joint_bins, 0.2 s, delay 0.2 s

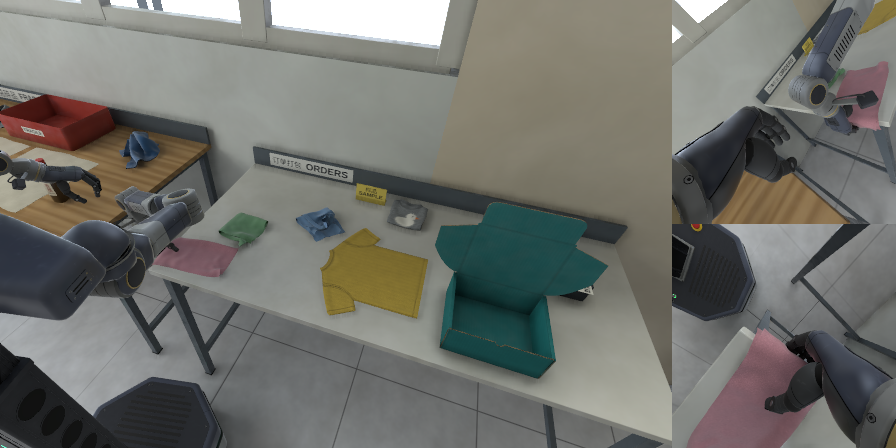R joints -4 77 -103 56 80 -87 -17, 461 -37 -7, -13 -79 -60, 10 60 -80, 75, tips 15 1 125, 21 91 126, 4 92 126, -12 92 122, -28 94 107. L joints 70 71 -71 108 91 -64 -16, 480 190 211, 16 -19 -97, -65 72 -24, 28, tips 15 -25 124, 21 -68 125, 4 -68 125, -12 -69 122, -27 -70 110. Torso joints 544. Base. Camera -323 -709 923, 75 7 -66, 13 -99 4

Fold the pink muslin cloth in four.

127 130 130 129 129 125 129 200 128 128 128 128 128 128 128 128 128 128 128 128 128 128 128 128 128 128 128 128 128 128 74 128 128 128 128 128 128 128 128 128 128 128 128 128 128 128 128 128 128 128
